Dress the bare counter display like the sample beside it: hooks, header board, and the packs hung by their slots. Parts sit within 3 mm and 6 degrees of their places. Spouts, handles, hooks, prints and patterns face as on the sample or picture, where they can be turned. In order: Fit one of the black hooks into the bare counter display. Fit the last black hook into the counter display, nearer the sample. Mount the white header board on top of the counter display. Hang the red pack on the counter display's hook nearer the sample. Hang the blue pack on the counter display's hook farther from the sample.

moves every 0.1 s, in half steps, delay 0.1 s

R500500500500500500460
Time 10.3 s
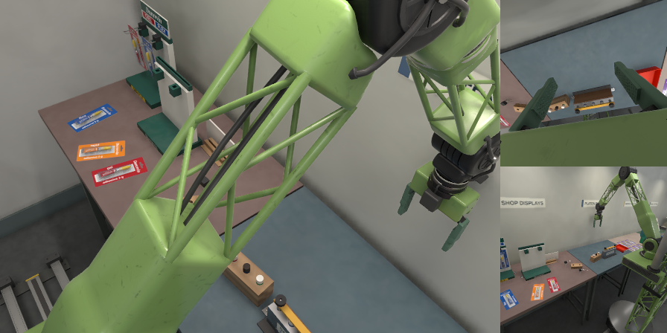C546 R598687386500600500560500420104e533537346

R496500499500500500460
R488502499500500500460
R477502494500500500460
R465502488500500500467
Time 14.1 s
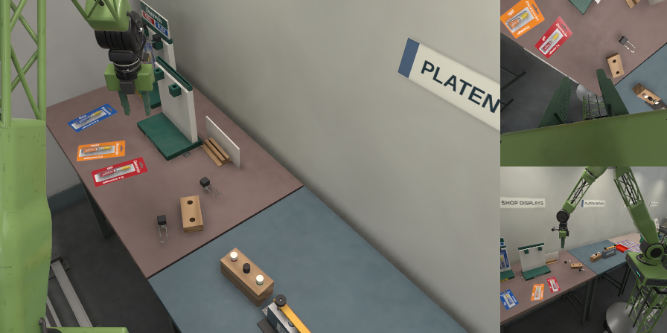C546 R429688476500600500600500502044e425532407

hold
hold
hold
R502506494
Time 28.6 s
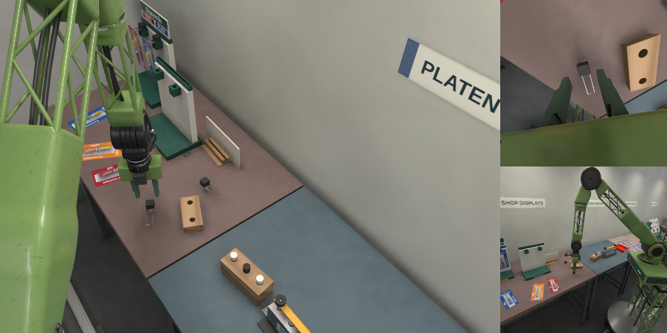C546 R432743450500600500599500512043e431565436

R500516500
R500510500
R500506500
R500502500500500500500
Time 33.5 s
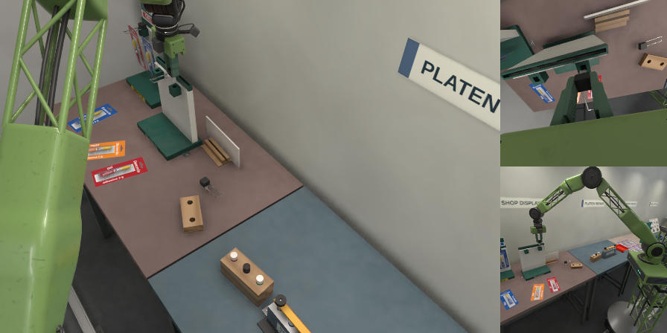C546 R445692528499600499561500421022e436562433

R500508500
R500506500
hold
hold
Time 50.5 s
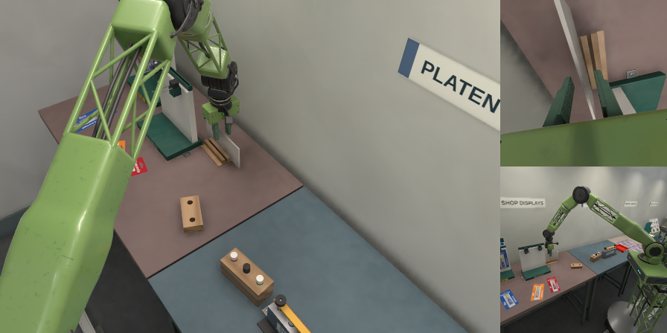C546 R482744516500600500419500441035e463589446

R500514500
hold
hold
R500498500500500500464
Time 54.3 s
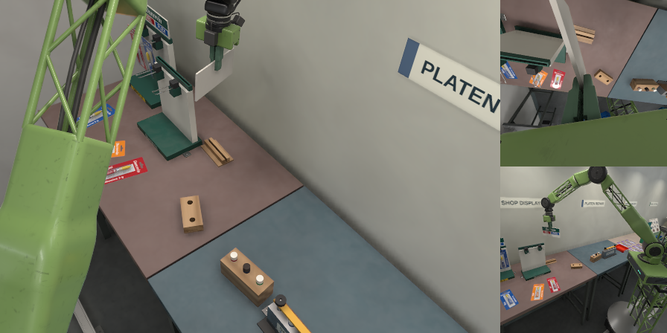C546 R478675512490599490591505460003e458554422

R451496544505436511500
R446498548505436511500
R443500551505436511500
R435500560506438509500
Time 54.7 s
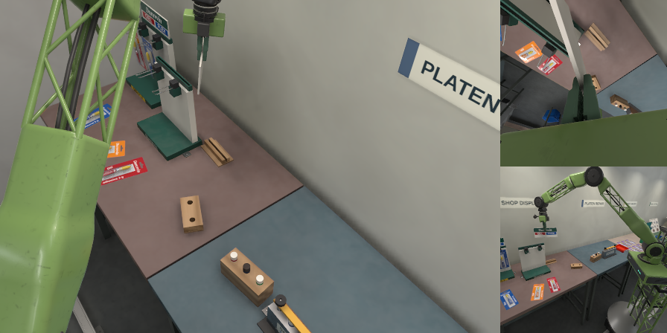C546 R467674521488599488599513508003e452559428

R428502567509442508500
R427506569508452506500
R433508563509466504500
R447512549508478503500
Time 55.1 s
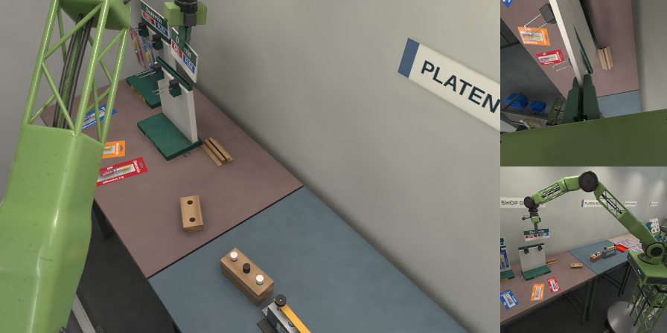C546 R450675537488598488583517552003e442571439

R466516532503486502500
R482526519502494501500
R493530507
R499524502
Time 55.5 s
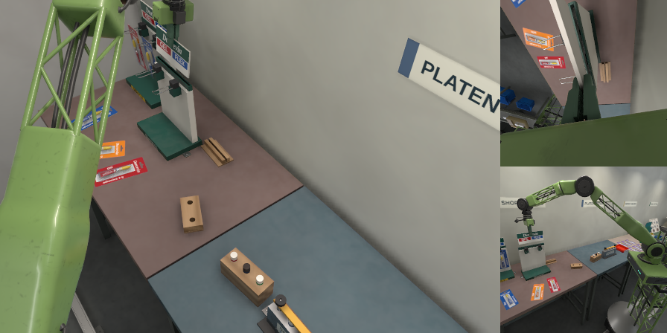C546 R443679543487599489578517560003e439576442

R500516500
R500510500
R500506500
hold
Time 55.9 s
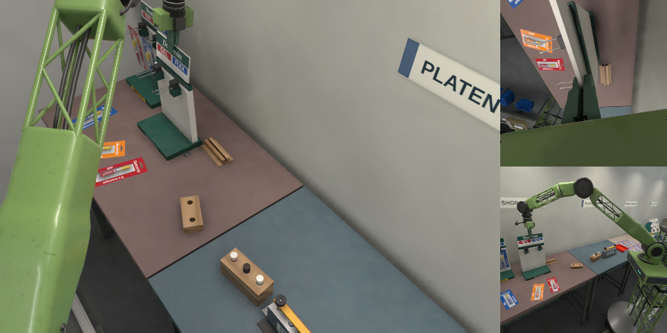C546 R443683543487599489578517560003e439577444

hold
hold
hold
R500504500
R500510500503498499500
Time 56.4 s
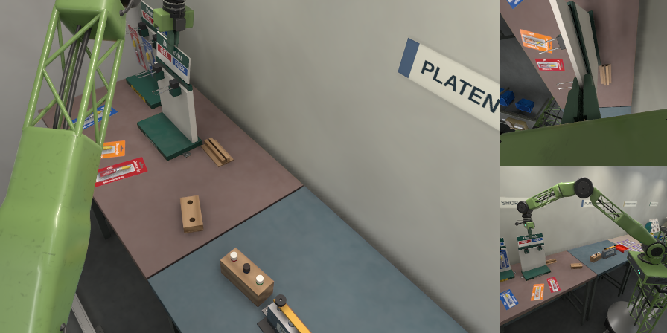C546 R443683543487599489578517560003e439578444

R502510501
R502504501
R503504502
R503504502501500498500
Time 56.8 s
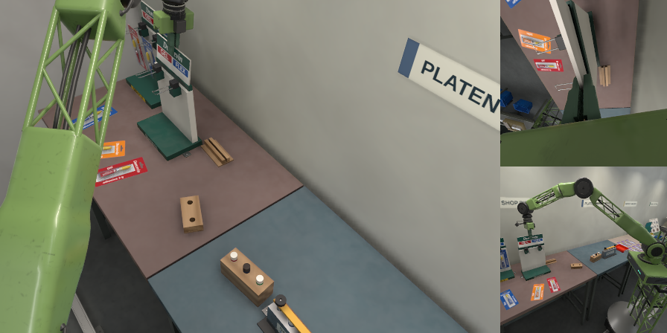C546 R443685544488599490578516561003e439578444

R501506503503500495500
R498504499507500490500
R497504498510500490500
R497506498510500490500
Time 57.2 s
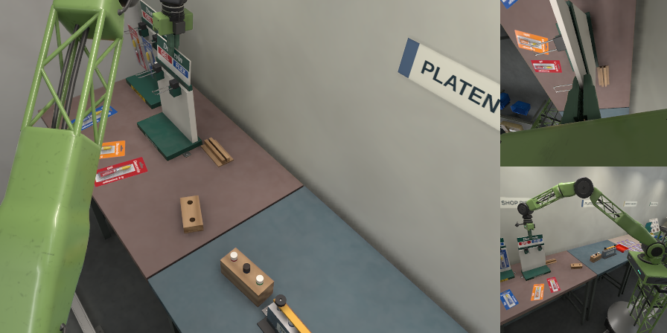C546 R443686544491599492578512561003e438576443

R497506498507500490500
R497506498507500490500
R497508498507500493500
R498508499
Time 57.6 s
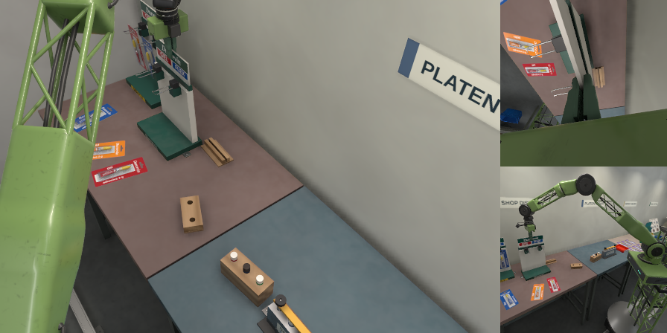C546 R442687543499600499579502561003e435572441

R500512500
R500512500
hold
R500504500500500500500
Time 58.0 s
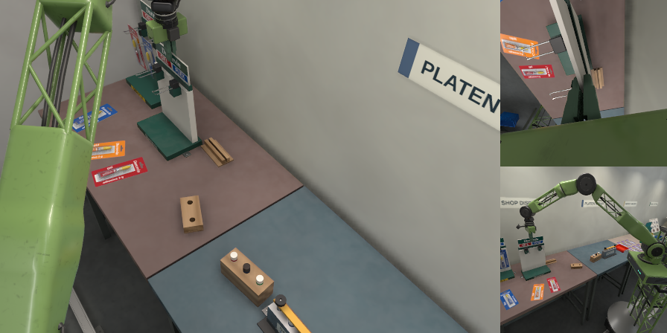C546 R442689543500600500579500561003e434572441

hold
hold
R500502500500500500510
R500498500500500500524
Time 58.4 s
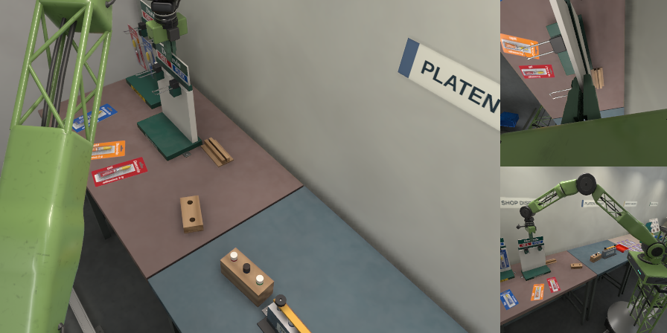C546 R442689543500600500579500561003e434572441

hold
hold
hold
R500498500
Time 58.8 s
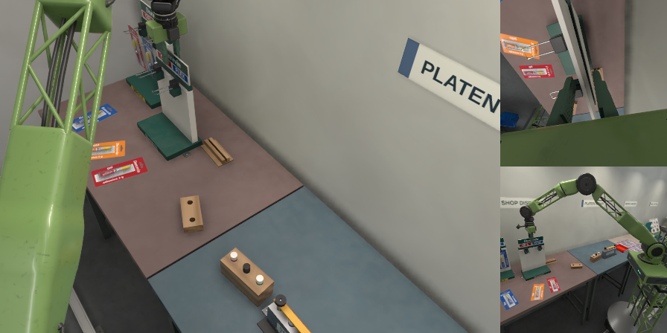C546 R442689543500600500579500561030e434572440

R500490500
R500478500
R498458499
R493444495
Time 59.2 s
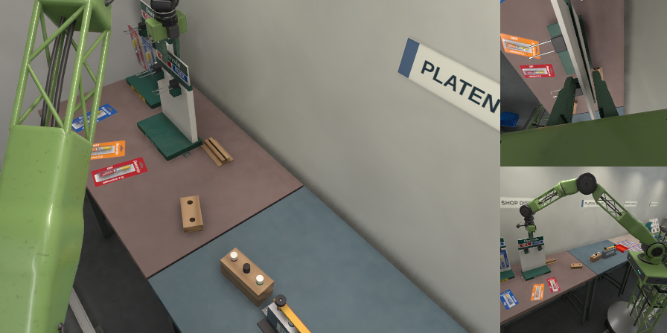C546 R442687543500600500579500561030e434571440

R482456488498506499500
R470480480498512499508
R457516471500522500500
R447544464500536500500
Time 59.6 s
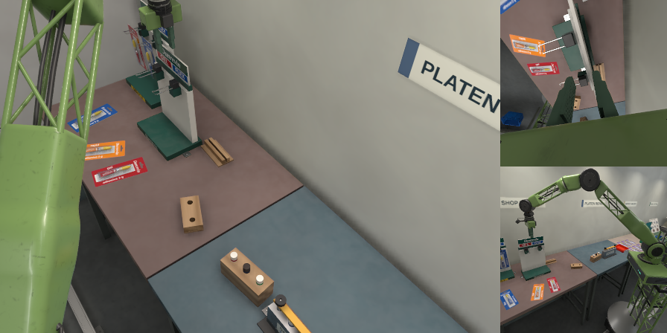C546 R439678540501600500582500558030e432565436

R442566461500548500500
R439574458499558502500
R439576454499560502500
R442578453500560500500
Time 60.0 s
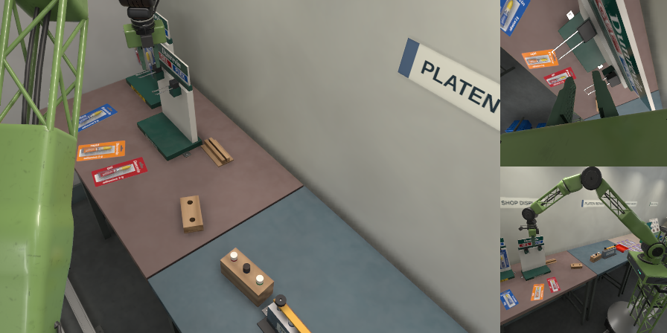C546 R426691532500600500596500526030e425564435

R442580453500560500500
R444578450500562500500
R447576447500564500500
R453574444500564500500
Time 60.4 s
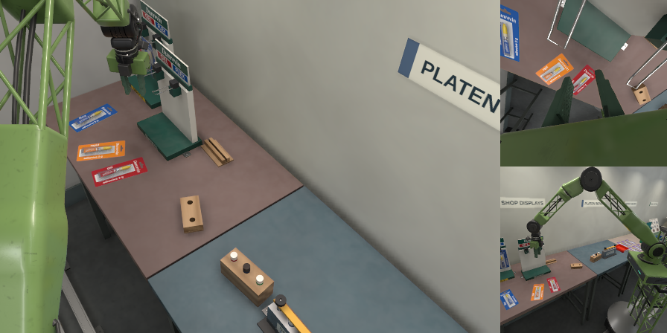C546 R412710520500600500597499474038e415567437

R459570443500564500500
R463566444502564501500
R466564440502562501500
R469564435499558502500
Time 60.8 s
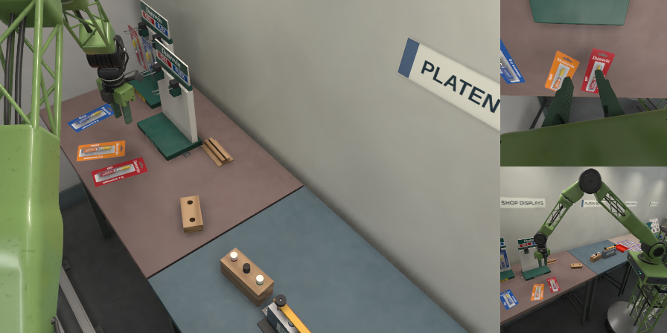C546 R404724509500600500577500436038e410569438

R471568432499546502500
R473572433500534500500
R478568447500524500500
R483560464500516500500
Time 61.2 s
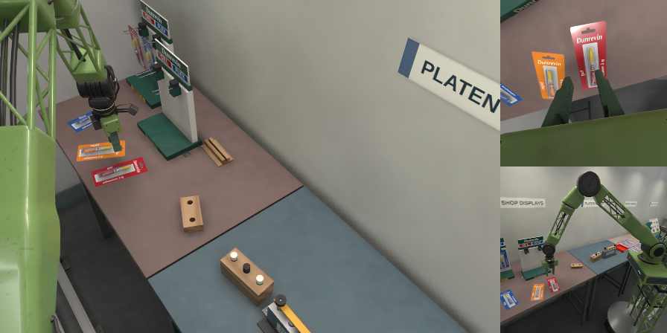C546 R398739494500600500550500413038e405573441

R494548481
R497538493
R499526497
R500518500
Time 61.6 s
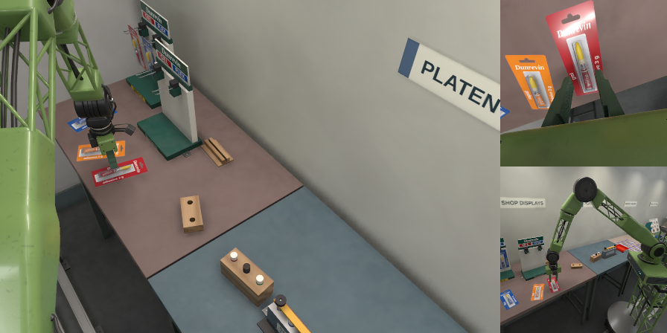C546 R396750489500600500543500410038e402580445

R500510500
R500506500
hold
hold
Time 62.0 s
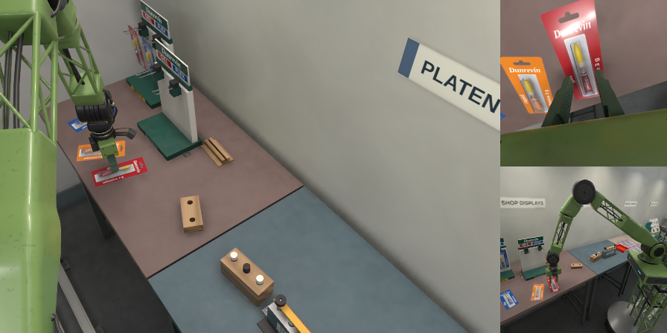C546 R396753489500600500543500410038e402582446

hold
R500506500500500500494
R500514500
R502526501
R502532501
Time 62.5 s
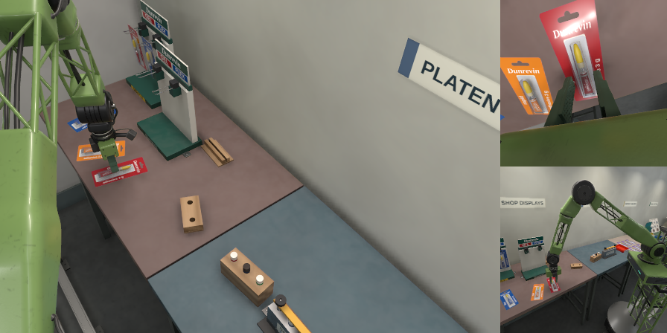C546 R396754489500600500543500410032e402583447

R500528500
R500518500
R500508500
hold
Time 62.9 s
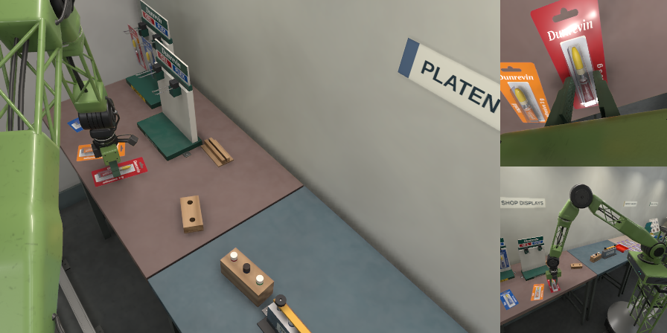C546 R396760489500600500543500410032e401588449

R500500500500500500488
hold
hold
hold
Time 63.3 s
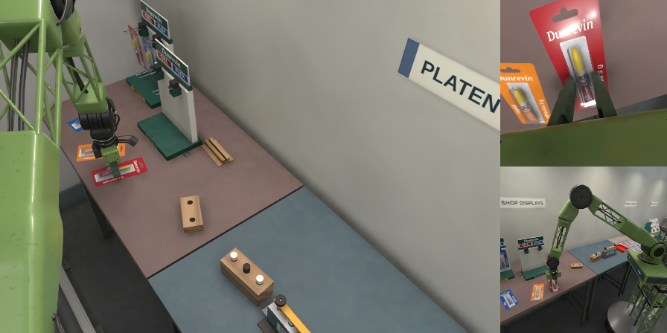C546 R396760489500600500543500410022e402588449

hold
hold
R500490500
R500476500
R500454507506500502500
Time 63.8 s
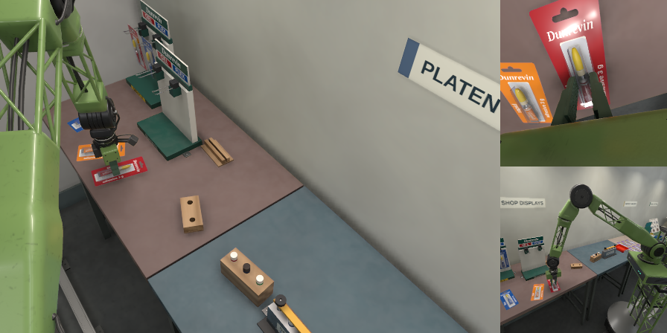C546 R396758489500600500543500410021e402586448

R502436516517498504500
R504432527532494503500
R503438541547492503500
R503446548551490503500
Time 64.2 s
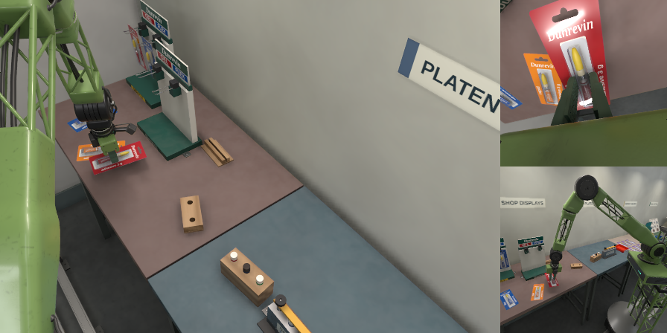C546 R396746494498598518546517413021e403577443

R508452549554490498500
R509458550554492488500
R509464547550494481500
R513470545545494470500
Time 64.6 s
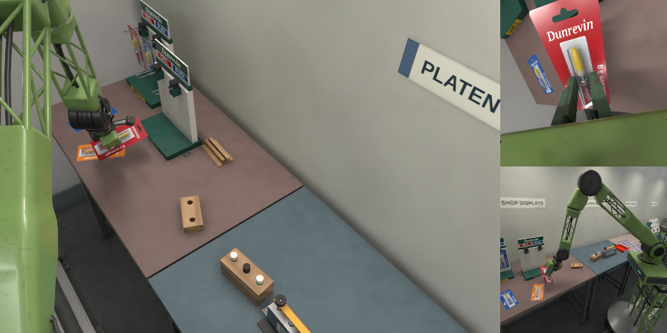C546 R398735506500582558555548432021e402571439

R514472543540496462500
R513474541535500456500
R515476539532504454500
R514480536528508451500
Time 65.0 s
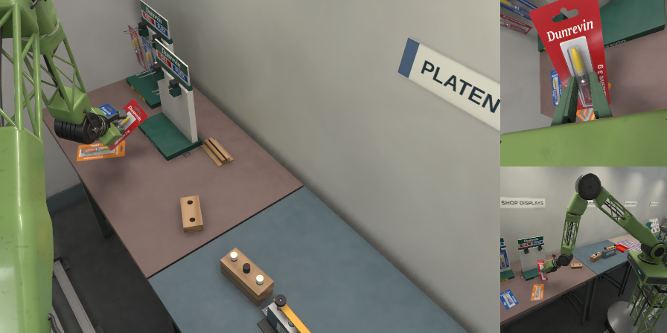C546 R401729514518563576568547444021e396575441

R514482536525510449500
R511482534520512449500
R512482535518516449500
R512482535518520449500
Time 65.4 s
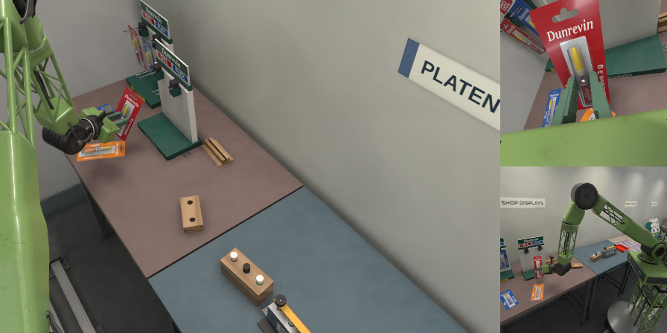C546 R404724523546534582579526445021e382589446

R513484538517524451500
R513484538513528453500
R514482536512532457500
R516484533510532463500
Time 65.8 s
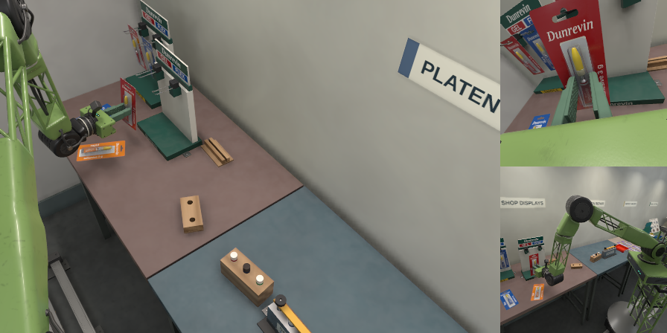C546 R408719531569506572572506431021e375605451

R519490532509530472500
R523494530507518483500
R525498527505508493500
R522498517
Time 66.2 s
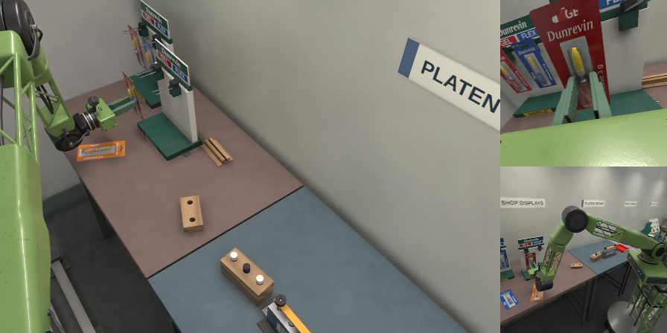C546 R412718536579493561561500421021e375615455

R514500512
R507500507
R505500503
R502500501
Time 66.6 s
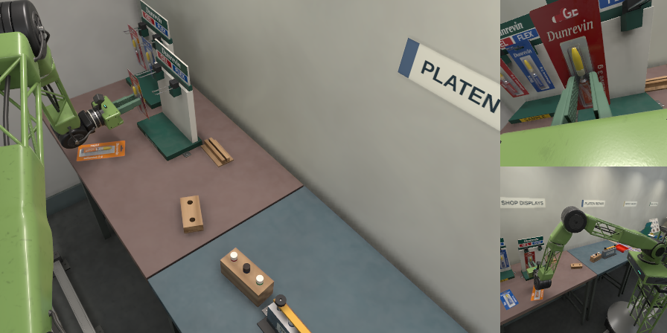C546 R415718539579493561561500421021e377616456

hold
hold
R505502503
R510502507498498499500
R512502508
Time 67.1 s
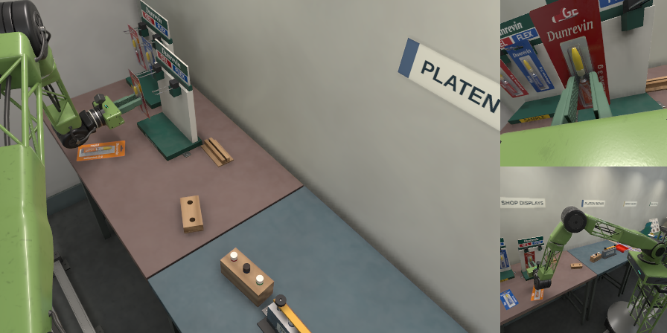C546 R416718539579493561561500421021e378616456

R510500507
R510502510
R514504512
R518504512
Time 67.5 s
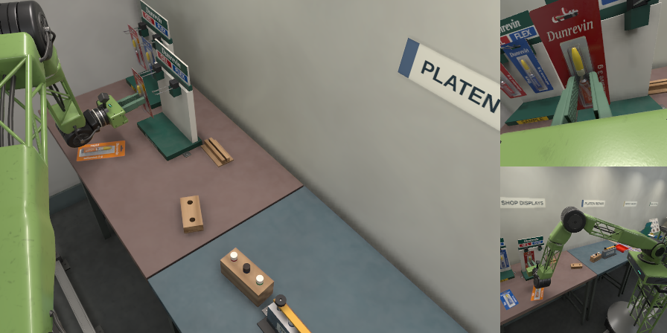C546 R418718541579493562562499421021e380617457

R521502515
R519500515
R515502513
R510502510
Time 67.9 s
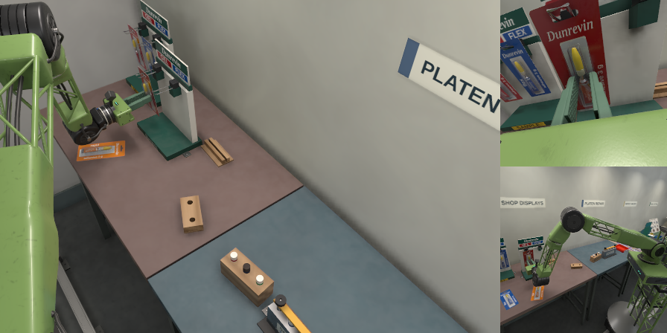C546 R422719544579493561561499421021e384618458

R510502507
hold
hold
hold
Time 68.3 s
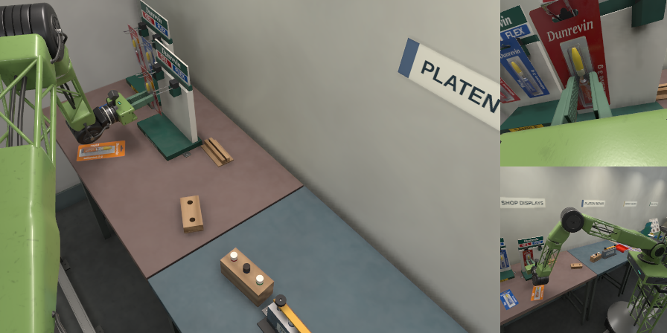C546 R424719546579493562562499421021e385619459

R500500500500500500512
hold
hold
hold
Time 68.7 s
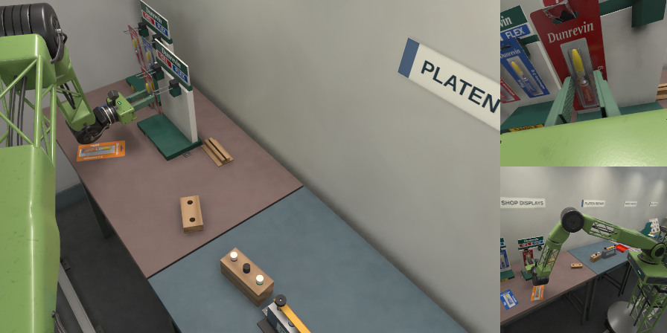C546 R424719546578493562562499421033e385619459

R495502497
R488502492
R475502488501498503500
R460506485501496506500
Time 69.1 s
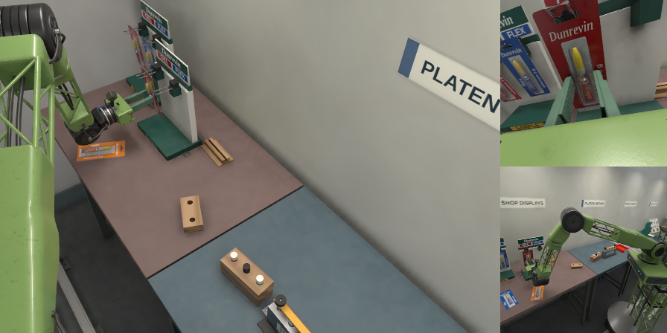C546 R422719544578493562562500421033e384619459

R449512490499488512505
R447516503494476523500
R451516512492470533500
R451516515491470538500
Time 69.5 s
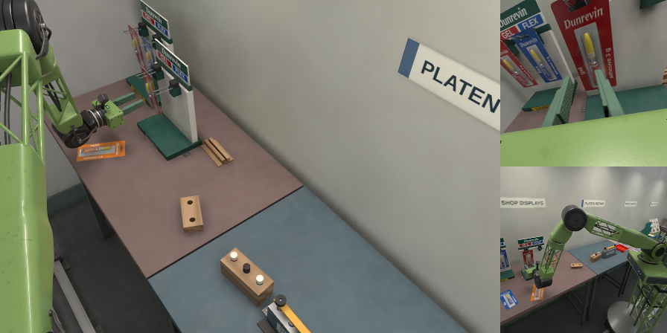C546 R410722544568507573573509432038e379611455

R453520516489472538500
R457518514487472540500
R458518515486474541500
R455520516483476542500
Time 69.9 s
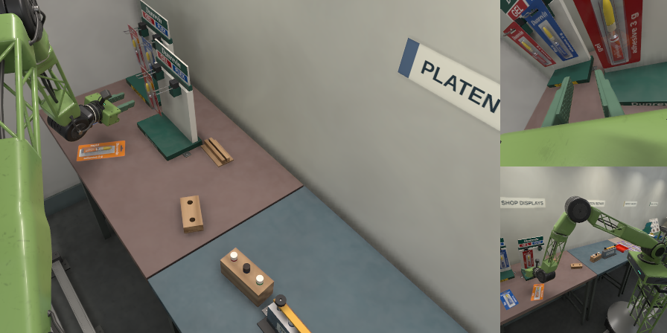C546 R400727547546531583580526446038e382601451

R454518517481480543500
R458518515478480543500
R459518513476482542500
R458516512473484540500
